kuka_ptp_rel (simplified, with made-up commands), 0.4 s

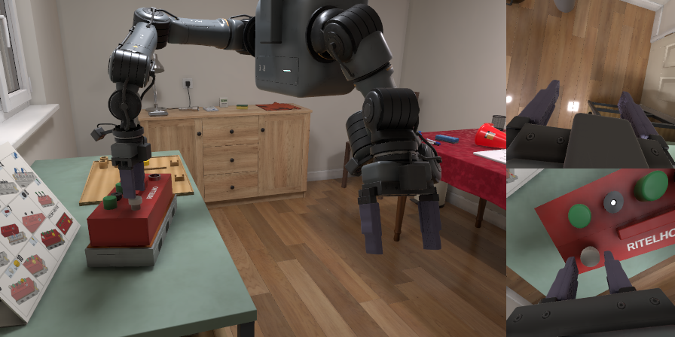R joints 95 -3 -114 72 -69 12 23, 506 37 176, 0 0 -100, -59 -80 0, 42. L joints -25 18 41 134 46 -108 9, 221 596 228, 16 41 -90, 98 -19 9, 94. Torso joints 574. Base. Camera 666 942 511, -45 -84 -31, -88 47 1

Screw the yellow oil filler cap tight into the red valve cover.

R: PTP_REL {A1 2.90, A2 11.35, A3 0.21, A4 14.41, A5 0.44, A6 -3.03, A7 -3.72}
L: PTP_REL {A1 0.08, A2 -0.23, A3 -0.09, A4 -0.19, A5 0.08, A6 0.36, A7 -0.19}
SET_torso({t1 2.0})
